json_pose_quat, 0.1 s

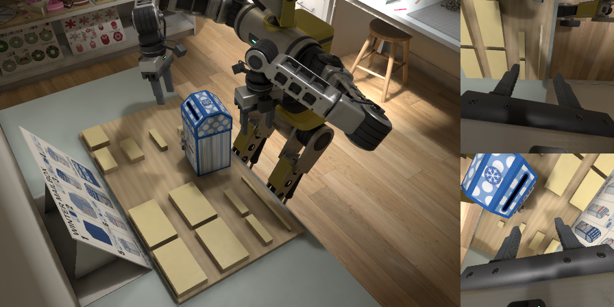R 453 26 302, -5 21 -98, 74 66 10, 60. L 312 259 287, 0 1 -100, -98 18 0, 60. Base. Camera 854 924 1018, -41 -59 -70, -83 56 2
{"right": {"position": [0.453, 0.026, 0.302], "rotation": [0.066, -0.402, -0.910, -0.084], "gripper": 0.060}, "left": {"position": [0.312, 0.259, 0.287], "rotation": [0.003, -0.639, 0.769, 0.002], "gripper": 0.060}, "base": [0.000, 0.000, 0.000]}

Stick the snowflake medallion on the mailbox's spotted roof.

{"right": {"position": [0.491, 0.004, 0.300], "rotation": [0.111, -0.536, -0.830, -0.108]}, "left": {"position": [0.312, 0.260, 0.287]}}
